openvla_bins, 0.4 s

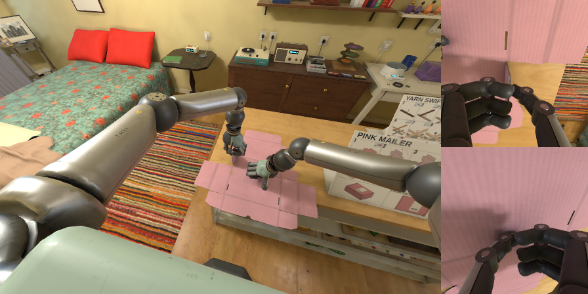R 174 138 795, -24 40 89, -94 -33 -10, 0, tips 0 4 142, 23 11 108, 0 11 108, -23 11 108. L 56 29 818, 0 65 76, -96 -20 17, 0, tips 0 0 145, 23 -11 108, 0 -12 108, -23 -11 108. Base. Head 15 49. Camera 1528, 0 -65 -76

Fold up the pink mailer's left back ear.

128 128 128 128 128 128 0 128 125 129 128 128 128 128 128 128 128 128 128 158 141 130 128 128 128 0 128 128 128 128 128 128 128 128 128 128 128 128 128 128 128 128 128
